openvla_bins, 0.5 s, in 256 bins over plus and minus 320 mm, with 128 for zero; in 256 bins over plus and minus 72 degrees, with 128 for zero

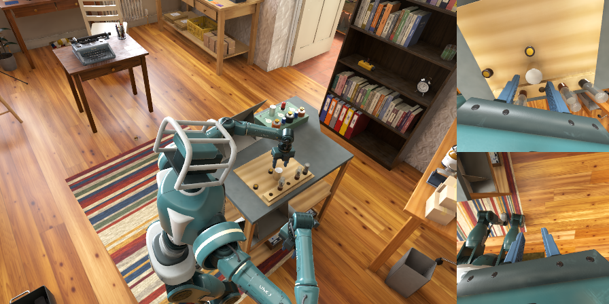R 234 381 1152, -6 71 70, 70 54 -48, 34. L 275 70 1607, -6 70 71, 98 -11 19, 53. Base. Camera 1282, 5 -71 -70

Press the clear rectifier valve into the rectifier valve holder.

128 128 128 128 128 128 80 128 143 143 127 128 128 123 128 128 128
